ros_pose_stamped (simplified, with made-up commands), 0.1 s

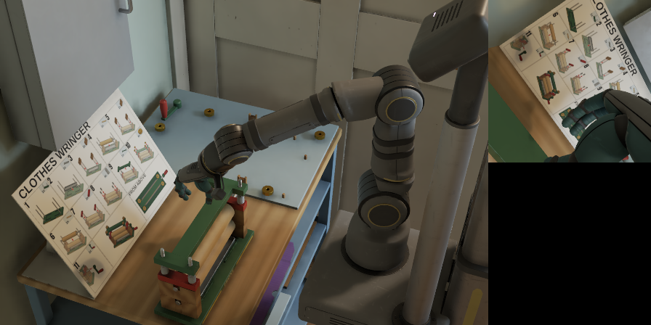R 430 117 206, -4 -19 -98, 100 0 -4, 39, tips 13 14 105, 18 65 105, 3 65 105. Base. Camera -86 1102 1249, 29 -70 -65, -93 -38 -1
pose: {position: {x: 0.4303, y: 0.1168, z: 0.2062}, orientation: {x: 0.703, y: 0.704, z: -0.084, w: 0.052}}
gripper: {position: 0.0385}
thumb: {thumb_x: 0.0129, thumb_y: 0.0137, thumb_z: 0.1050}
index: {index_x: 0.0179, index_y: 0.0647, index_z: 0.1055}
middle: {middle_x: 0.0029, middle_y: 0.0649, middle_z: 0.1053}
base: {forward: 0.0000, left: 0.0000, turn_left: 0.000}

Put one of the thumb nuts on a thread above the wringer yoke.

pose: {position: {x: 0.4659, y: 0.0498, z: 0.2158}, orientation: {x: 0.655, y: 0.748, z: -0.104, w: 0.007}}
gripper: {position: 0.0450}
thumb: {thumb_x: 0.0130, thumb_y: 0.0103, thumb_z: 0.1049}
index: {index_x: 0.0179, index_y: 0.0686, index_z: 0.1054}
middle: {middle_x: 0.0029, middle_y: 0.0671, middle_z: 0.1052}
base: {forward: 0.0000, left: 0.0001, turn_left: 0.000}
